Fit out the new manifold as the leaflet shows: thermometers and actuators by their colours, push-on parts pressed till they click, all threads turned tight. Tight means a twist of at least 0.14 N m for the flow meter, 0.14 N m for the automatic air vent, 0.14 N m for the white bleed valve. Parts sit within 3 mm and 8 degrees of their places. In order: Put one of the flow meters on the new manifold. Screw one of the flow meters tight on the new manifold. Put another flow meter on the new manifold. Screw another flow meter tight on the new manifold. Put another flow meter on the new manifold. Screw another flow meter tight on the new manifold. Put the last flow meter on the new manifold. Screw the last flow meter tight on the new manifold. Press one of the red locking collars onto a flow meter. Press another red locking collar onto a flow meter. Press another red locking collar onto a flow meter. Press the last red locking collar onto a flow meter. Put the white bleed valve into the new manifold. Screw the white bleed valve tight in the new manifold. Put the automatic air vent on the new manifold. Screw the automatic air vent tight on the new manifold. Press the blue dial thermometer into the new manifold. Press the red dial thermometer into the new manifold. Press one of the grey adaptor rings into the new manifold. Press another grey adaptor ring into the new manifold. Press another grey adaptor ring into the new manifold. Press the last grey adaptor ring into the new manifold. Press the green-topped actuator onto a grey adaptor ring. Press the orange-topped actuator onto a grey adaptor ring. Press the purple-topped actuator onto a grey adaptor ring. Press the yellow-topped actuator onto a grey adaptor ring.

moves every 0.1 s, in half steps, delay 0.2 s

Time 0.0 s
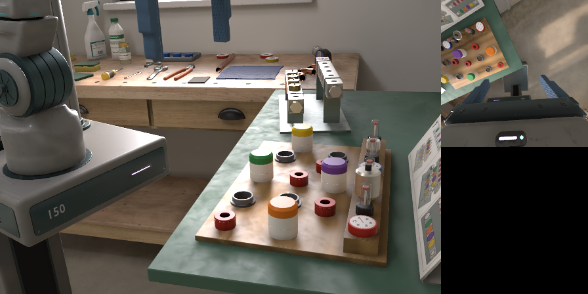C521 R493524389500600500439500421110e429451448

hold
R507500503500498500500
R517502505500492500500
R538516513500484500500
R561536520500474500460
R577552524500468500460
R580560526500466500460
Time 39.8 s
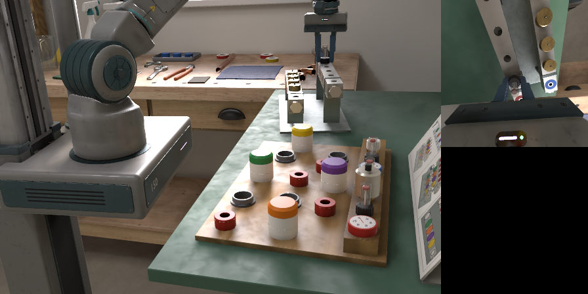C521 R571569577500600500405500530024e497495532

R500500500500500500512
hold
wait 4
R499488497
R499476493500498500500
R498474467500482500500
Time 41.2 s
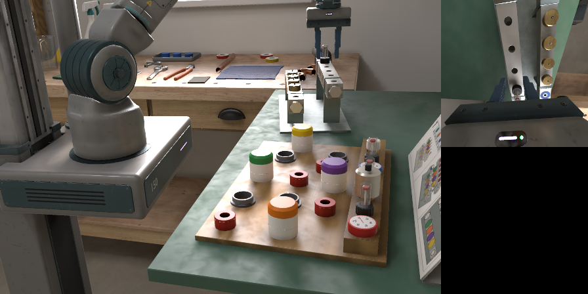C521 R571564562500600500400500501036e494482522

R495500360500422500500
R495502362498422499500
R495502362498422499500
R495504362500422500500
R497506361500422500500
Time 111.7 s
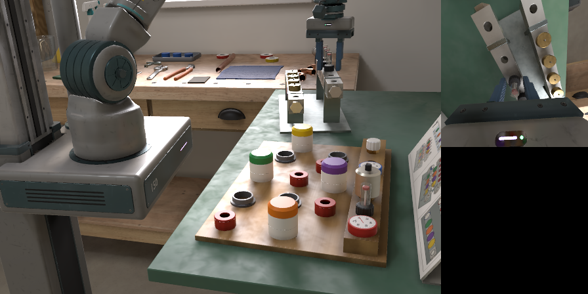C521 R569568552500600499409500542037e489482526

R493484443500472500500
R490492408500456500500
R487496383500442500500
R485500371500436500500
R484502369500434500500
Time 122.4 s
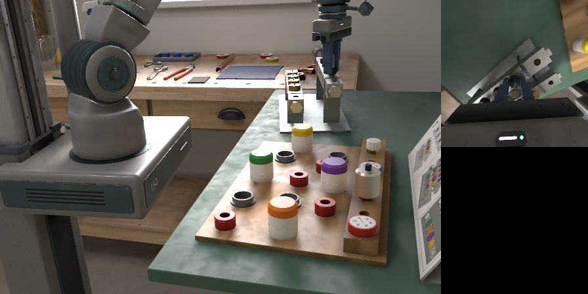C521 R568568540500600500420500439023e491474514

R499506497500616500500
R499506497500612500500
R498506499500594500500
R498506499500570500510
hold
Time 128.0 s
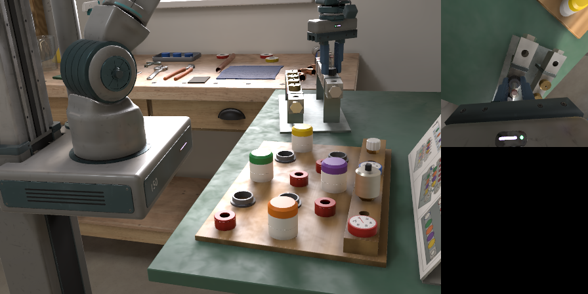C521 R568569540500600499401500487024e489476519

R498502499500566500510
R498502499500532500508
R501502498500502500500
R501500498500474500500
R500498500500450500500
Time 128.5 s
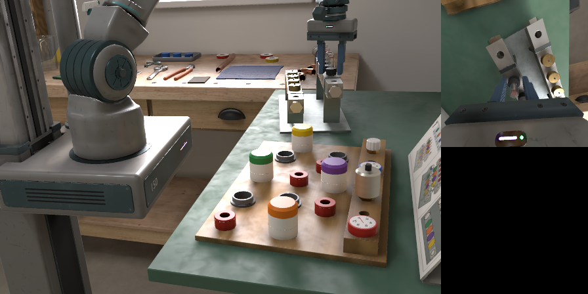C521 R567569540500600500411500546032e487477523

R500498500500422500500
R501498498500400500500
R501498498500388500500
R500498500500386500500
R500500500500386500500
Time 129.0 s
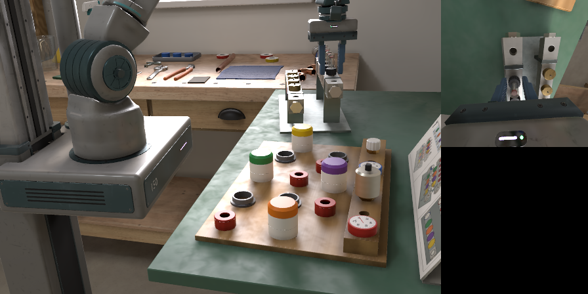C521 R568569539500600499401500485032e490475517

R500500500500386500500
R500500500500386500500
R500498500500386500500
R500498500500386500500
R498498499500386500500e511498478
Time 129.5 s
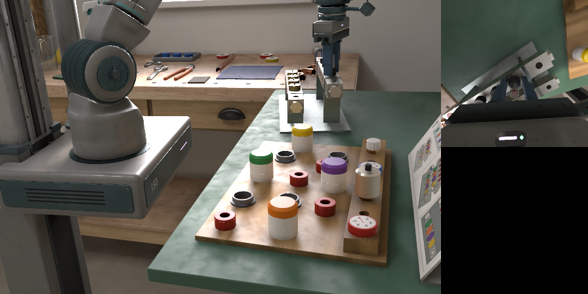C521 R568569540501600499462500408032e493473509

R498500499499386502500
R500500500499386502500
R501500498500386500500
R501500498500386500500
R498498499500384500500
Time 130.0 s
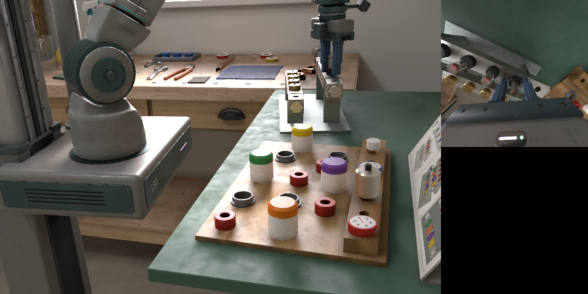C521 R568569540500600499559499419032e496473503

R500500500500386500500
R500500500500386500500
R500500500500390500500
R500498500500408500500
R501498498500432500500
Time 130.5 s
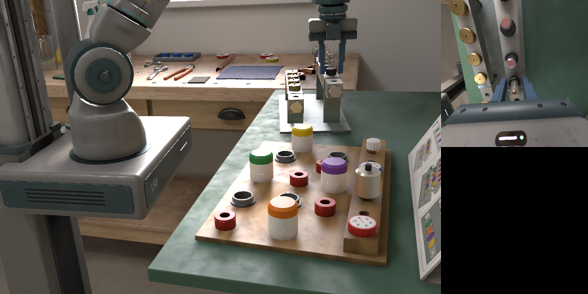C521 R567569540500600500600500509032e500473496

R500500500500464500500
R500500500500488500500
hold
R500498500500500500489
R500500500
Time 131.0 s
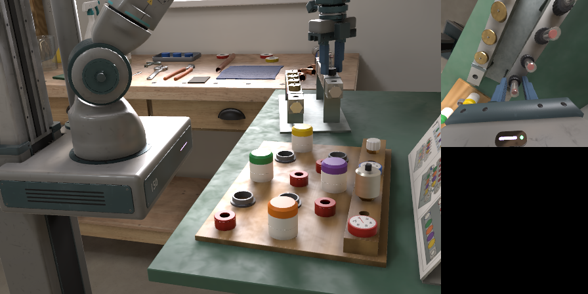C521 R568569539500600500588500548032e502473494

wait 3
R500500500500500500495
hold
hold
R500500500500524500500
R500500500500550500500
R500502500500580500500e486496525
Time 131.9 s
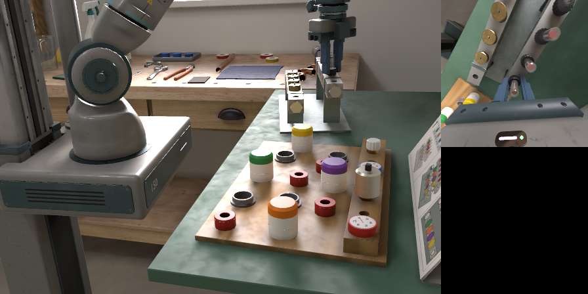C521 R568568539500600500588500547025e501473494

R500502500500602500500
R500502500500612500500
R500502500500614500500
R500502500500616500500
R500502500500616500500
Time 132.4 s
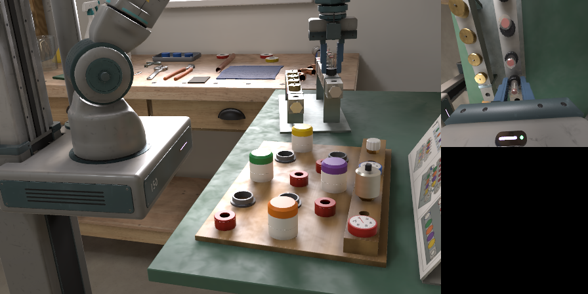C521 R567568539500600500595500468025e498473500

R500502500500616500500
R500502500500614500500
R500502500500614500500
R500502500500616500500
R500502500500616500500
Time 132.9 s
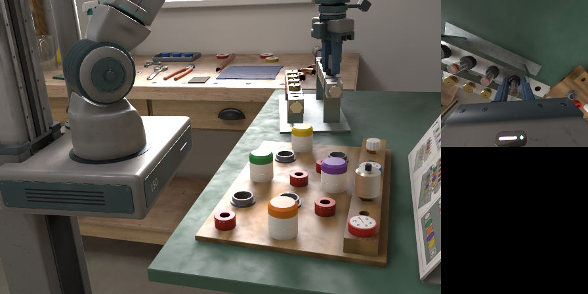C521 R567568539500600500521500402025e494473507

R500502500500616500500e485506533
R501502498500616500500
R501502498500616500500
R501502498500614500500
R501504498500614500500
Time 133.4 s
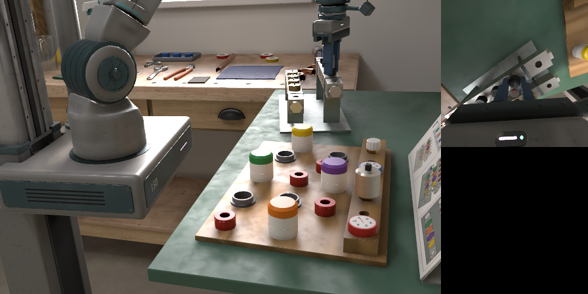C521 R567568540500600500426500432025e491474514

R501504498500616500500
R499504497500612500500
R499504497500592500500
R498504499500568500510
R498504499500534500508
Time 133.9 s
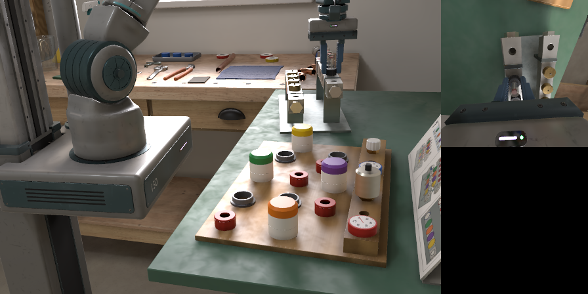C521 R568568540500600500403500526025e488476521

R501502498500502500500
R501500498500472500500e502502501
R501498498500450500500
R498500499498422499500
R500498500500400500500
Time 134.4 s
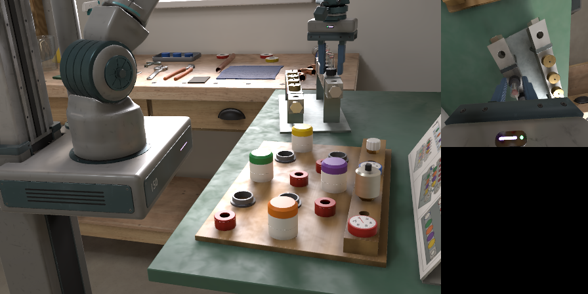C521 R568569539500600500406500535033e488477522

R500498500500388500500
R500498500500386500500
R500500500500386500500
R500500500500386500500
R501500498500386500500
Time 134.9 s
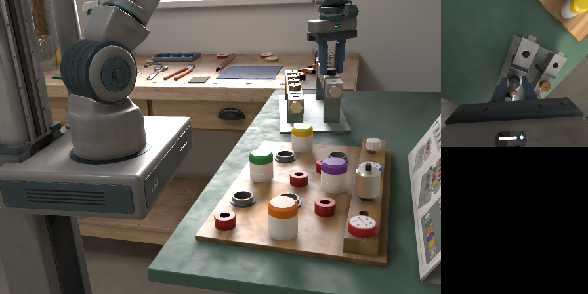C521 R567569539500600499415500447033e491474514

R500500500500386500500
R500498500500386500500
R500498500500386500500
R500500500500386500500
R500500500500384500500
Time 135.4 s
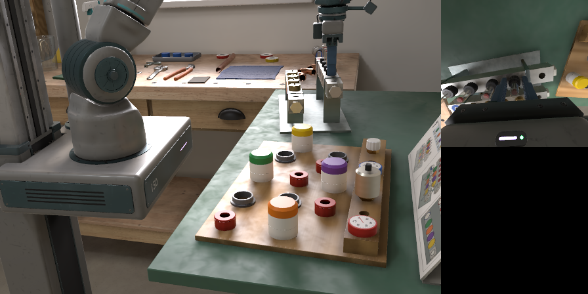C521 R568569540500600500502500400033e494473507

R500500500500384500500
R499500497500386500500
R499500497500386500500e512500481
R500500500500386500500
R499500502498386499500
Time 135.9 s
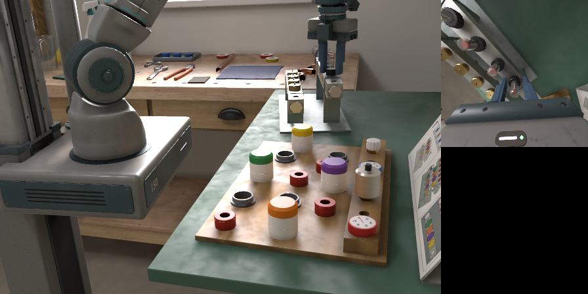C521 R567569539500600500587500450033e498473500

R500500500498390499500
R501498498500410500500
R501498498500434500500
R500500500500464500500
R497500501500486500500
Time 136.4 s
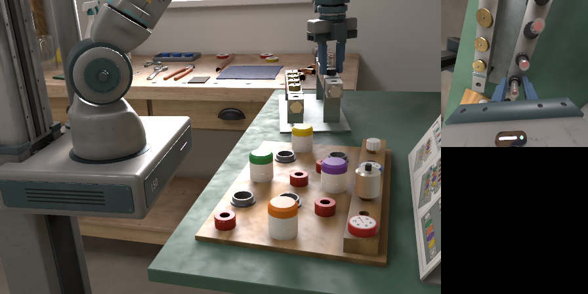C521 R568569539500600500592500538033e501473495

R500500500
R501500498500500500489
R501500498
hold
hold
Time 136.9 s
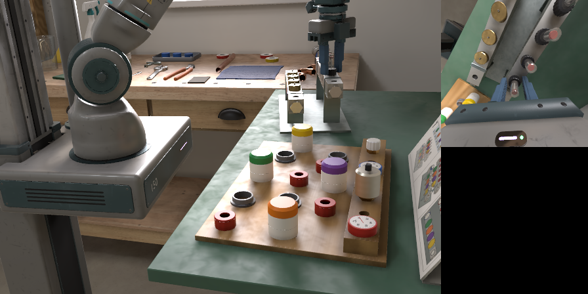C521 R568569539500600499587500548025e501473494

hold
R500500500500500500496
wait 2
R500500500500524500500
R500500500500550500500
R500500500500580500500
R500500500500602500500
R500500500500612500500
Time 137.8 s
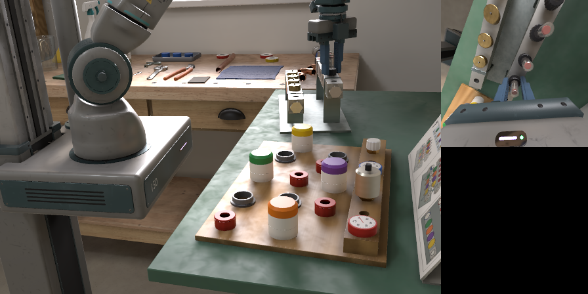C521 R568569539500600499596500527025e500473496

R500500500500614500500
R500500500500616500500
R500500500500616500500
R500500500500616500500
R500500500500616500500e483502532
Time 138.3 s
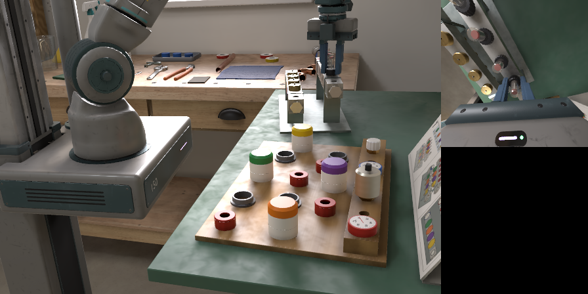C521 R567569539500600499574500432025e497473503

R500500500501616498500
R500500500501614498500
R500502500500614500500
R500502500500616500500
R500502500500616500500
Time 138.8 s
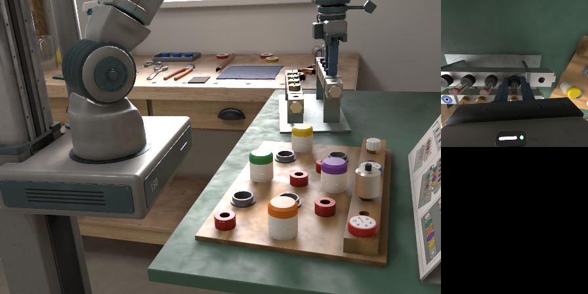C521 R567569540500600499480499402025e493473510

R501502498500614500500
R501502498500614500500
R501502498500616500500
R501502498500616500500
R500502500500612500500e484514535
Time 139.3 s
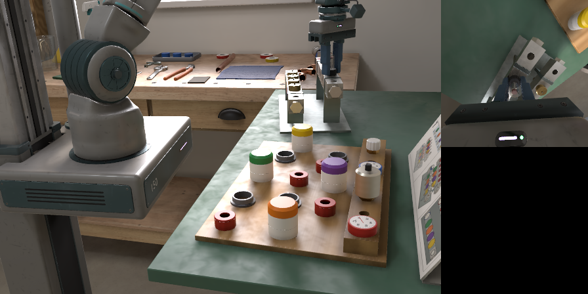C521 R568569540500600500406500467025e490475517

R498502499500592500500
R498502499500566500510
R498502499500534500508
R500500500500504500500
R500500500500474500500
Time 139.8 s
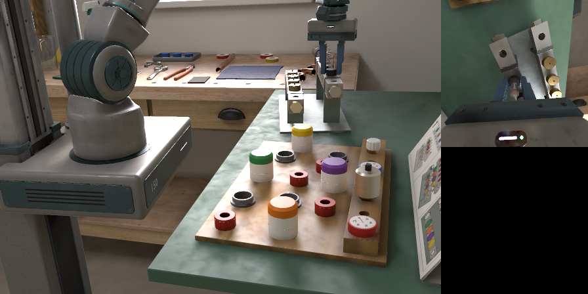C521 R567569539500600500411500545034e487478523

R501500498500450500500
R501500498500420500500
R501498498500398500500
R500498500500388500500
R500498500500386500500
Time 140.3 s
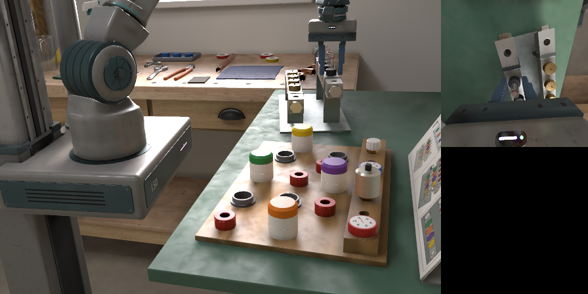C521 R567569539500600500400500504033e489476519

R500500500500386500500
R500498500500386500500
R500500500500386500500
R500500500500386500500
R500500500500386500500
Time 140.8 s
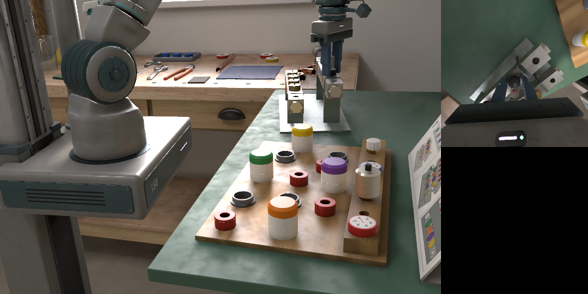C521 R567569539500600499444499417033e492474511

R498498499500386500500e511496478
R498498499500386500500
R500500500500386500500
R501500498500386500500
R501500498499386502500
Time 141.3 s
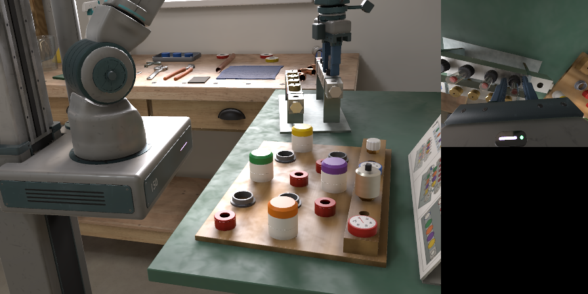C521 R567569540501600499542499409033e496473504

R500500500500386500500
R500500500500386500500
R500498500500386500500
R500498500500390500500
R500500500500408500500
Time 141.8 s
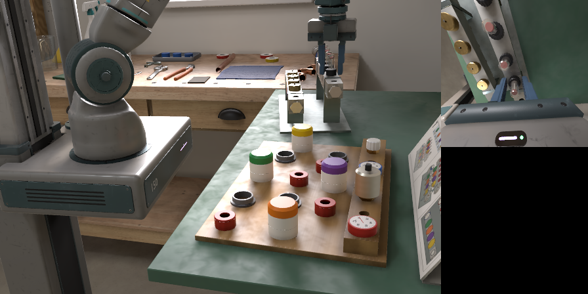C521 R567569539500600500599500488033e500473497

R499500497500432500500
R500500500500464500500
R500500500500488500500
hold
R500500500500500500489
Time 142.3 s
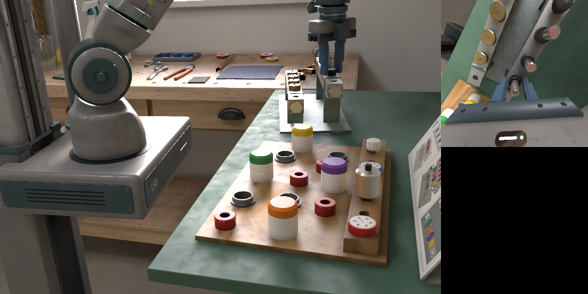C521 R568569539500600500588500548033e502474494

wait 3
R500500500500500500496
hold
hold
R500500500500524500500
R500500500500550500500
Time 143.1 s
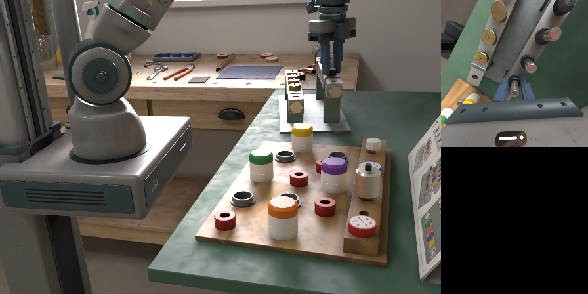C521 R568569540500600500588500548024e502474494

R500500500500580500500e486496525
R500500500500602500500
R500500500500612500500
R500500500500614500500
R500500500500616500500
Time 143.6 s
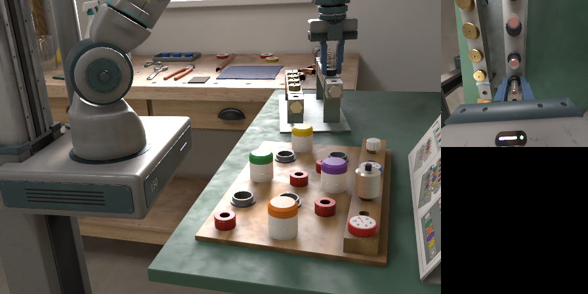C521 R567569539500600500597500478024e499473499

R500502500500616500500
R500502500500614500500
R500502500500614500500
R500502500500616500500
R500502500500616500500
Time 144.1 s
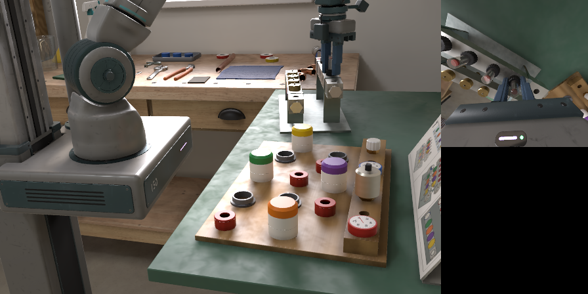C521 R567569539500600500531500405024e495473505

R500502500500616500500e485504533
R500502500500616500500
R500502500500616500500
R500502500500616500500
R501502498500618500504
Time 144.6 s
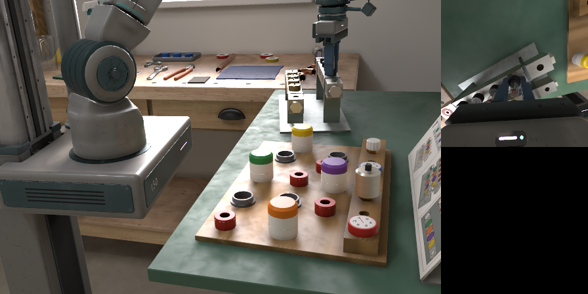C521 R567569540500600500435500424025e492474513

R501502498500618500500
R500502500500618500500
R500502500500614500500
R500502500500594500500e486514531
R498502499500570500500
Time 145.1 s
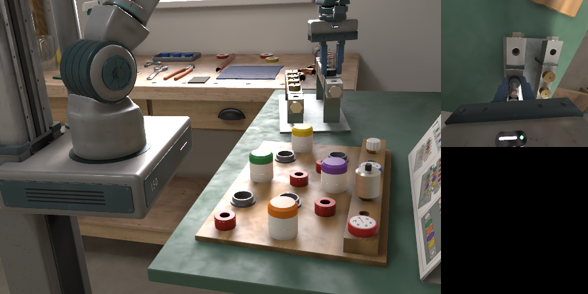C521 R568569540500600500401500517025e489476520

R500502500500540500500
hold
hold
hold
hold
